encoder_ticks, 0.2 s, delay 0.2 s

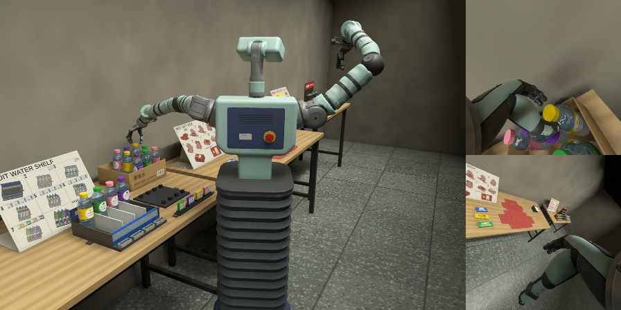R joints 7 130 23 86 152 -94 42, 382 -409 612, 0 0 -100, 100 0 0, 81, tips 13 -10 103, 18 89 104, 3 90 105. L joints 81 39 138 38 35 44 -157, 501 691 176, 0 1 -100, -18 -98 -1, 44, tips 13 -11 104, 18 -68 105, 4 -68 105. Torso joints 374. Base. Camera -1565 -8 759, 95 6 -30, 7 -100 0
2128,3523,2305,3028,3777,974,2522,81,13,-10,103,18,89,104,3,90,105,2972,2492,3616,2476,2451,2549,267,44,13,-11,104,18,-68,105,4,-68,105,374,0,0,2048

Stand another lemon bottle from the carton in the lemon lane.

2128,3523,2305,3028,3777,974,2522,81,13,-10,103,18,89,104,3,90,105,2973,2493,3619,2482,2453,2543,262,44,13,-10,105,18,-68,105,4,-68,105,374,0,0,2048
